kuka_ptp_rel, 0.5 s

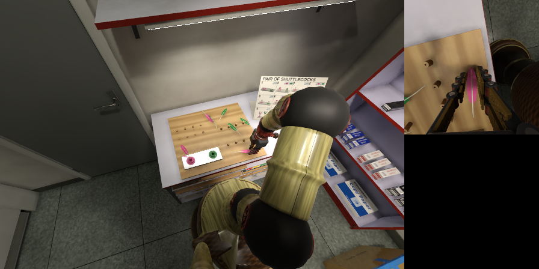R joints 44 -16 70 96 0 30 -119, 313 -268 47, 0 0 -100, -97 26 0, 22. Torso joints 241. Camera 38 164 898, 49 -18 -85, -35 -94 0

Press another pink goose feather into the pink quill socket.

PTP_REL {A1 -0.09, A2 -0.87, A3 -0.89, A4 0.63, A5 -0.03, A6 1.15, A7 0.12}
GRIP(16.8)
